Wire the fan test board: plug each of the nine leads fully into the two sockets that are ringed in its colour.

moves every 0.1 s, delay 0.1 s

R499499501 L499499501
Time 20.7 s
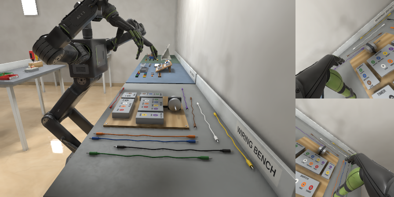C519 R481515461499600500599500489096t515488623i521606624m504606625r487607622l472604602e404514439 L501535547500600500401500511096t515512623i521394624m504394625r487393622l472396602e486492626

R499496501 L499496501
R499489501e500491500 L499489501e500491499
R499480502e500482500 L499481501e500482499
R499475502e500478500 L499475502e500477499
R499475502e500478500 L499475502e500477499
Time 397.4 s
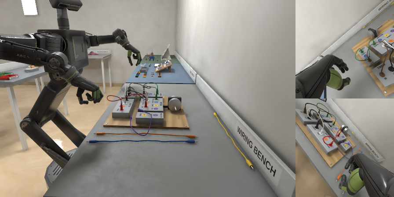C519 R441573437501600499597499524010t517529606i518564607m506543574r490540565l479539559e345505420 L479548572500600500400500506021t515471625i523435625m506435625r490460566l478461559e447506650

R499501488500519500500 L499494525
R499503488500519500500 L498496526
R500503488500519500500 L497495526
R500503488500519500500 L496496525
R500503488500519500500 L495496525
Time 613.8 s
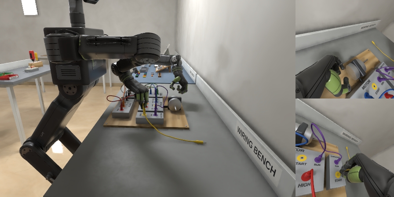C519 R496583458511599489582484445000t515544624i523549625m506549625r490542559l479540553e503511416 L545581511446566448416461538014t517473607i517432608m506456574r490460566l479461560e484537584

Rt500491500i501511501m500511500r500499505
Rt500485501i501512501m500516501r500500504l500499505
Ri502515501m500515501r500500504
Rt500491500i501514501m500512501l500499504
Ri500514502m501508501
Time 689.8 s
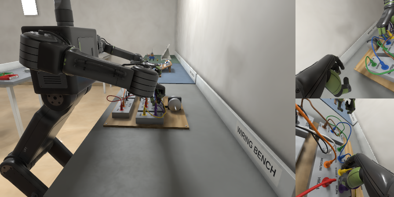C519 R513588488510599497555497583023t515528624i523567625m506566625r490540567l479539560e498535391 L519573571540588475425548547015t517474606i517432608m506456574r490460566l479461559e417516577

R499496500i501499500e497508503
R499495500e498505503
R499493500
R499489500r501500499
R499483500
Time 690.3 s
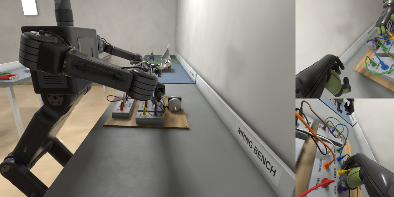C519 R513585488510599497555497583022t515528624i524566625m506566625r489540567l479539560e497537391 L519573571540588475425548547015t517474606i517432608m506456574r490460566l479461559e417516577

R499480499
R499478499e505483501
R499475499501500499500e506478501
R498473499
R498471498
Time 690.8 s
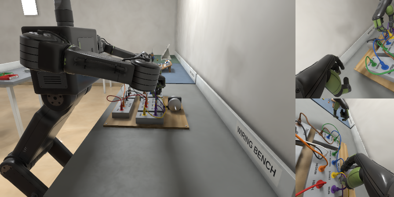C519 R513574488511599498555496583022t515528625i524566625m506565625r490540566l479539560e500530391 L519573571540588475425547547015t517474606i517432608m506456574r490460566l479461559e417517577

R498470498e503481503
R499469498e503476503
R498470498e503476501
R498475498e502481501
R498483498e501485502
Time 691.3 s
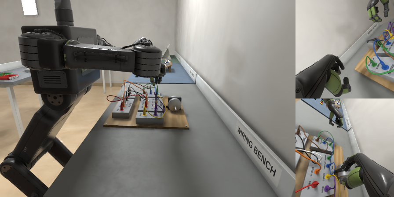C519 R512559487511599498555496583022t515528625i524566625m506565625r490540566l479539560e501519391 L519573571540588475425547547015t517474606i517432608m506456574r490460566l479461559e417516577

R499489499e501488500
Le501501500
hold
hold
hold
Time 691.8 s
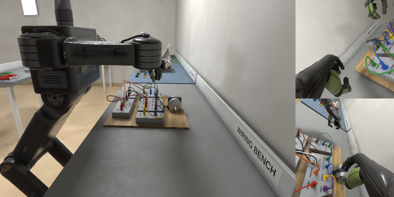C519 R512555487511599498555496583022t515528625i524566625m506565625r490540566l479539560e502513391 L519573571540588475425547547015t517474606i517432608m506456574r490460566l479461559e417516577

hold
R496493495t500493500i500507500m500507500 L500493495501502501500t499507501i499493500
R493487490t500491500i500509500m500509500 L502486491503503503500e501500500
R491481481 L504476485506505506500t499505500
R490476472501501501500 L505467480508507509500
